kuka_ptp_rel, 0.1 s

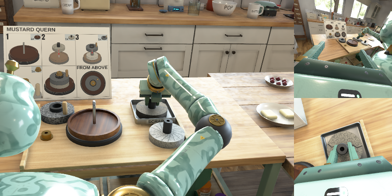R joints 128 56 -94 77 -123 86 4, 730 -416 924, 54 -5 -84, -10 -100 0, 30. L joints 91 67 57 143 -96 133 3, 243 293 1133, 83 -55 -7, -55 -83 -4, 110. Torso joints 112. Base. Camera -244 -167 1457, 87 -20 -46, -20 -98 6

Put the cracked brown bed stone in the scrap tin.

R: GRIP(0.0)
